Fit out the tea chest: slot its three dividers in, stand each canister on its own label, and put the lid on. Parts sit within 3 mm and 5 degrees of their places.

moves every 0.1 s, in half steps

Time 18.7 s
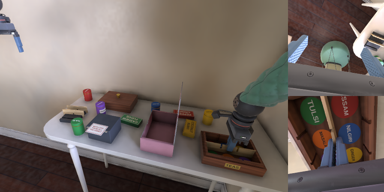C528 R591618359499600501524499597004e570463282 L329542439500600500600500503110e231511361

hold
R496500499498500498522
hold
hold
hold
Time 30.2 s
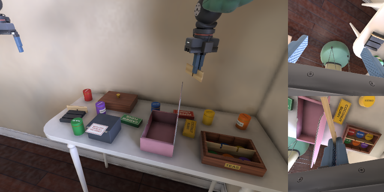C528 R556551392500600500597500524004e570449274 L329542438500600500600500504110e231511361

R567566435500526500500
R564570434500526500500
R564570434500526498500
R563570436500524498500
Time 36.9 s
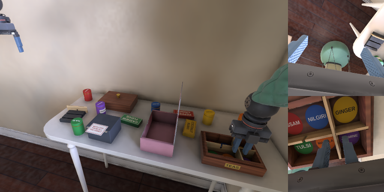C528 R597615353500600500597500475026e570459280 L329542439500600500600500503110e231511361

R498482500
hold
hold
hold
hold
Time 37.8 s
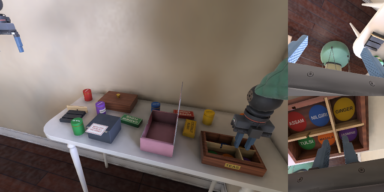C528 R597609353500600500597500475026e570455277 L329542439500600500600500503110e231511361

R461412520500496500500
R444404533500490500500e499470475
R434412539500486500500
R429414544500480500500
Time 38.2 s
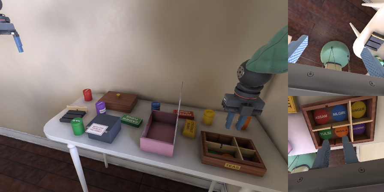C528 R585589361500600500599500483026e570446271 L329542439500600500600500504110e231511361

R429420542500476500500
R427420543500474500500
R425418545500474500500
R425420545500474500500
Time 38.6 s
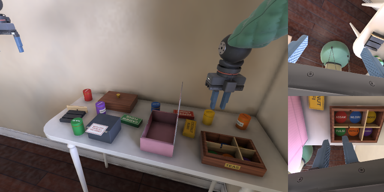C528 R570573370501600500600499501026e569442268 L329542439500600500600500503110e232511361

R425422543500474500500
R425420545500474502500
R422420546500472502500
R418428546500474500500
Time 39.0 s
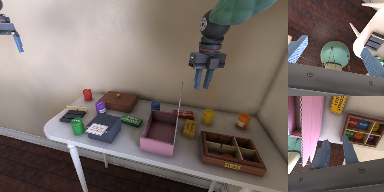C528 R555558380500600500598500520026e569441268 L329542439500600500600500503110e232511361

R412436546500474500500
R404448547500472500500
R402464544500474500500
R395484542500474500500
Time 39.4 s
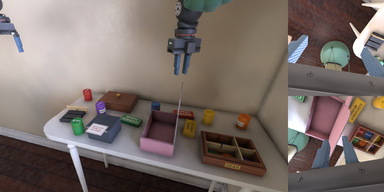C528 R535549390500600500592500538026e570448274 L329542439500600500600500504110e232511361

R393500540500474500500
R390518537502472500500
R393530532502474500500
R393538530500474500500
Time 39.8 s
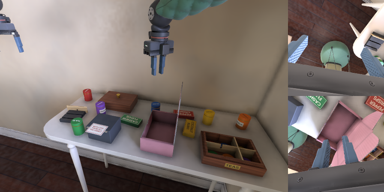C528 R513553397500600500583499555026e569461287 L329542439500600500600500503110e232511361

R396540528500474500500
R396544528500472500500e477582585
R396544528500472500500
R397542529500474500500
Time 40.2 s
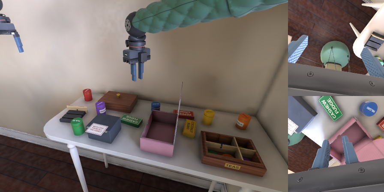C528 R492563404500600500571500571026e565476302 L329542439500600500600500503110e232511361

R396544526500474500500
R398542527500474500500
R398542527502474500500
R396544528502474500500e447574585
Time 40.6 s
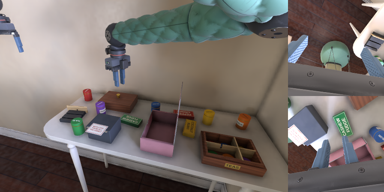C528 R471573410500600500556500583026e558492318 L329542439500600500600500504110e232511361

R396544528500474500500e442568586
R397542529500474500500
R396544528500472500500
R398544527500472500500
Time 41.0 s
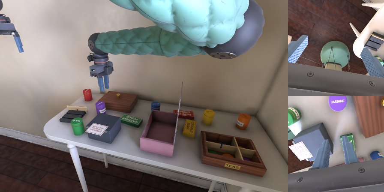C528 R452581415500600500542500591026e546504333 L329542439500600500600500503110e232511361

R394544528502472500500
R397542529502474500500
R397544529502474500500
R397546529500476500500
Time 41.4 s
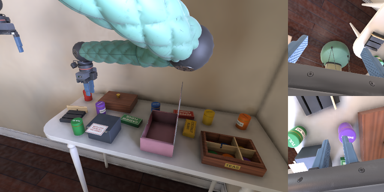C528 R428592423500600500521500598026e531516347 L329542439500600500600500503110e232511361

R402550528500480500500e412544567
R407556525500484500500
R422556522502490500500
R444552512
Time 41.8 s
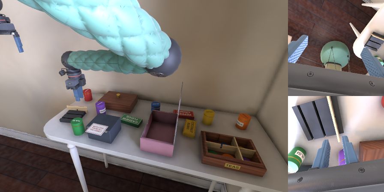C528 R410604428500600500511500599026e515525357 L329542439500600500600500503110e232511361

R470540506
R492520500
R498504500
hold
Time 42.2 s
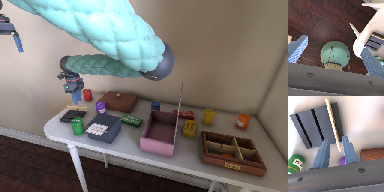C528 R408609428500600500511500599026e511528358 L329542439500600500600500503110e232511361

hold
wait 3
R501498496
hold
hold
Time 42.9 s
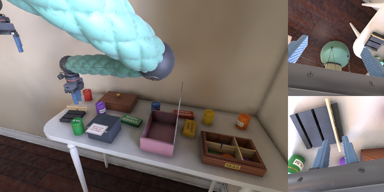C528 R408609428500600500511500599026e511528358 L329542439500600500600500503110e232511361

R500496498
hold
R500504498
R500514498
R500530498500498500500
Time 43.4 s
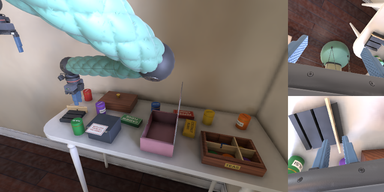C528 R408611428500600500511500599026e511529358 L329542439500600500600500503110e232511361

R500542498
R502544498
R500532498
R502518498
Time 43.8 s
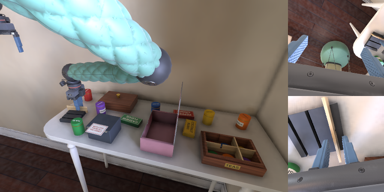C528 R408619428500600500510500599026e509532357 L329542439500600500600500503110e232511361

R500506498
hold
hold
R500496498500500500474
hold
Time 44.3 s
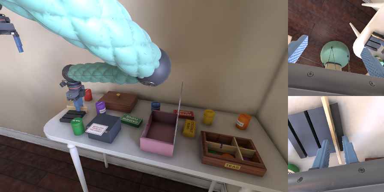C528 R408620428500600500510500599021e509532357 L329542439500600500600500503110e232511361

hold
hold
hold
hold
R500486498
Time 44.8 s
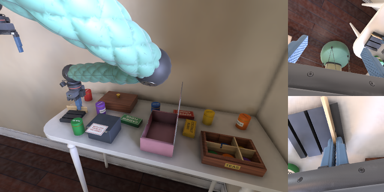C528 R409620428500600500510500599004e509532357 L329542439500600500600500503110e232511361

R500468498
R505440497500502498500
R516414491
R534400483500506500500e541458499
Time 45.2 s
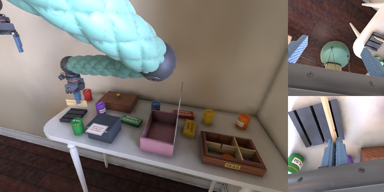C528 R411606428501600501511499599004e512528357 L329542439500600500600500503110e232511361

R555402473500512502500e557454484
R572410469500520500500e564454471
R584424463498524500500
R593434459498526500500
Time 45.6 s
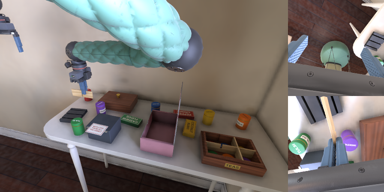C528 R426589421500600500525499597004e526518350 L329542439500600500600500503110e232511361

R597444458498526500500
R598450456500526500500
R597454458500526500500
R602452457500528500500
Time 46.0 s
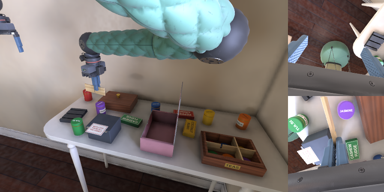C528 R444581414500600501541499591004e543508336 L329542439500600500600500503110e232511361

R600454456500526500500
R600454456500526500500
R600454454498526500500
R598452456498528500500
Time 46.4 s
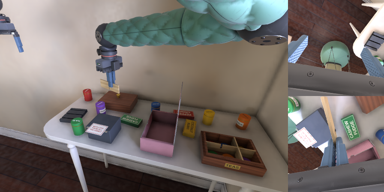C528 R467570404500600500559500581004e556495319 L329542439500600500600500504110e232511361

R600452456500528500500
R598454456500526500500
R600454454500526500500
R595454457500526500500
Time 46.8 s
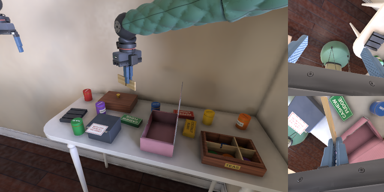C528 R488561396500600500574500568004e565478302 L329542439500600500600500504110e232511361

R602452457500528500500
R598454456500526500500
R600452456500526500500
R597454458500526500500
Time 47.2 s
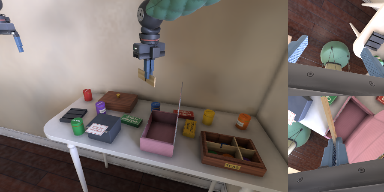C528 R506554388500600501584500554004e570459285 L329542439500600500600500504110e232511361

R600454456498526498500e504436435
R602454455498526498500e500438433
R600458454500526500500
R602470453500528500500
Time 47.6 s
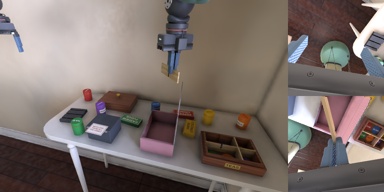C528 R530544378500600500594500535004e570442269 L329542439500600500600500504110e232510361

R602486453500528500500
R602508457500526500500
R599532458500526498500
R591556460500526498500
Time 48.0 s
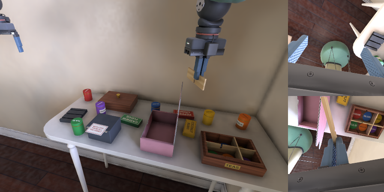C528 R549547371500600500598500519004e568432259 L329542438500600500600500504110e232511361

R575572465500526500500
R568584468500526500500
R559592472500526498500
R557596474500528498500
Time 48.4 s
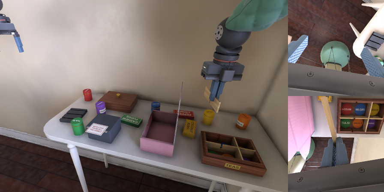C528 R565567364500600500600500498004e568434261 L329542439500600500600500503110e232511361

R553596473500528500500
R553596475500526500500
R551600474500522498500
R545596479502518498500
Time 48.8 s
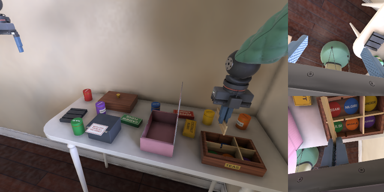C528 R575585360500600500598500482004e569442268 L329542439500600500600500503110e232510361

R541598480500512498500
R530582486500508498500
R514560491
R506534493
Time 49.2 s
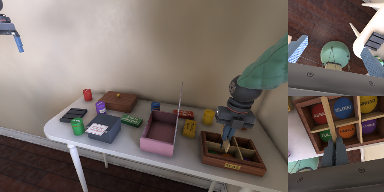C528 R582604357500600500597500475004e570451275 L329542439500600500600500503110e231510361

hold
hold
hold
hold
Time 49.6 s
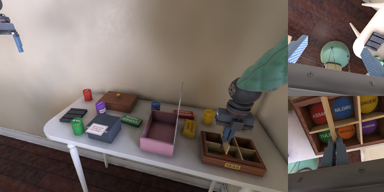C528 R582605357500600500597500475004e570452276 L329542439500600500600500504110e231510361

R498498500
hold
R498498500
hold
R496496499
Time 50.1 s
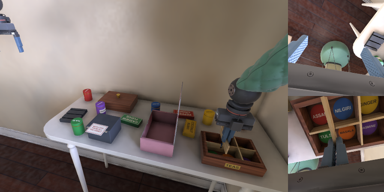C528 R582605357500600500597500475004e570453276 L329542439500600500600500503110e232510361

hold
hold
R498504498
R497510495
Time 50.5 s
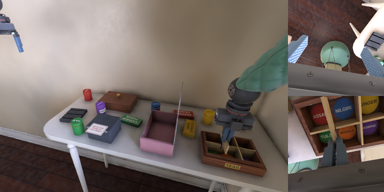C528 R582606357500600500597500475004e570453276 L329542439500600500600500503110e231510361

R497512495
R498508498
R498510498
R498512498
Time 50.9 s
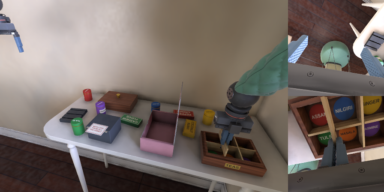C528 R582608357500600500597500475004e570455277 L329542439500600500600500503110e232510361

R498508498
R498500500
hold
hold
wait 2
